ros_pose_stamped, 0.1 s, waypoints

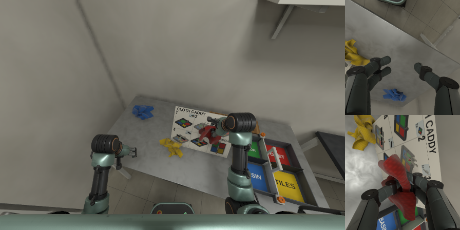R 494 -224 1092, 48 8 -87, 82 -39 42, 0, tips 0 -8 145, 12 9 146, -12 9 146. L 383 248 997, 21 0 -98, -17 98 -3, 44, tips 0 31 145, 12 -30 147, -12 -30 146. Base. Head 0 49. Camera 130 -1 1620, 66 0 -75, 0 -100 0
right_pose: {position: {x: 0.4940, y: -0.2241, z: 1.0920}, orientation: {x: 0.801, y: 0.542, z: 0.229, w: 0.108}}
right_gripper: {position: 0.0000}
right_thumb: {thumb_x: 0.0000, thumb_y: -0.0077, thumb_z: 0.1450}
right_index: {index_x: 0.0115, index_y: 0.0087, index_z: 0.1464}
right_middle: {middle_x: -0.0115, middle_y: 0.0093, middle_z: 0.1463}
left_pose: {position: {x: 0.3830, y: 0.2483, z: 0.9971}, orientation: {x: -0.087, y: 0.991, z: -0.008, w: 0.105}}
left_gripper: {position: 0.0440}
left_thumb: {thumb_x: 0.0000, thumb_y: 0.0312, thumb_z: 0.1454}
left_index: {index_x: 0.0115, index_y: -0.0300, index_z: 0.1465}
left_middle: {middle_x: -0.0115, middle_y: -0.0298, middle_z: 0.1465}
base: {forward: 0.0000, left: 0.0000, turn_left: 0.000}
head: {pan: 0.000, tilt: 0.849}

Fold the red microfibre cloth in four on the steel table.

right_pose: {position: {x: 0.4945, y: -0.2239, z: 1.0915}, orientation: {x: 0.800, y: 0.544, z: 0.228, w: 0.107}}
right_thumb: {thumb_x: 0.0000, thumb_y: 0.0118, thumb_z: 0.1337}
right_index: {index_x: 0.0115, index_y: -0.0076, index_z: 0.1391}
right_middle: {middle_x: -0.0115, middle_y: -0.0067, middle_z: 0.1388}
left_pose: {position: {x: 0.3833, y: 0.2493, z: 0.9967}, orientation: {x: -0.087, y: 0.991, z: -0.008, w: 0.105}}
left_thumb: {thumb_x: 0.0000, thumb_y: 0.0315, thumb_z: 0.1453}
left_index: {index_x: 0.0115, index_y: -0.0301, index_z: 0.1465}
left_middle: {middle_x: -0.0115, middle_y: -0.0300, middle_z: 0.1464}
base: {forward: -0.0294, left: -0.1239, turn_left: -0.028}
head: {pan: -0.011, tilt: 0.855}
